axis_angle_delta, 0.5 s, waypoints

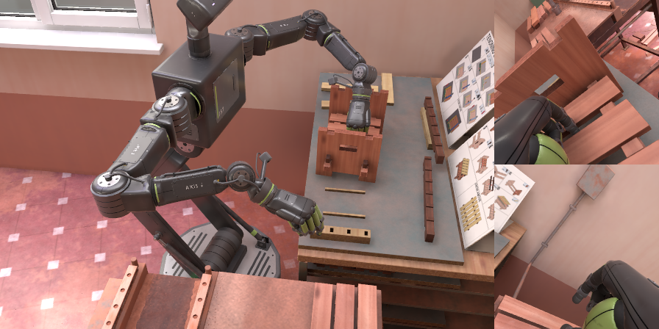R 492 -368 1041, 34 2 -94, 94 6 34, 17, tips 15 25 125, 15 69 126, 7 44 75, -10 40 66, -22 39 59. L 449 218 885, 1 0 -100, -15 99 -1, 25, tips 15 -19 123, 15 -73 125, 6 -45 63, -10 -43 56, -22 -42 51. Base. Camera 730 -1173 1972, -33 68 -65, 91 41 -4

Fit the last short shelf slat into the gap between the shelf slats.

right position: 0.0 0.0 0.0; gripper: 9.5; thumb: 0.0 -3.7 -0.2; index: 0.7 3.5 -0.1; middle: -0.1 5.8 5.2; ring: 0.0 0.0 0.0; little: 0.0 0.0 0.0
left position: -0.1 0.1 -0.2; rotation: 0.65 0.54 -0.54 0.3; gripper: 3.2; thumb: -0.1 0.4 0.0; index: -0.2 -0.6 0.0; middle: 0.0 0.0 0.0; ring: 0.0 0.1 0.0; little: 0.0 0.0 0.0
base: 0.0 0.0 0.0
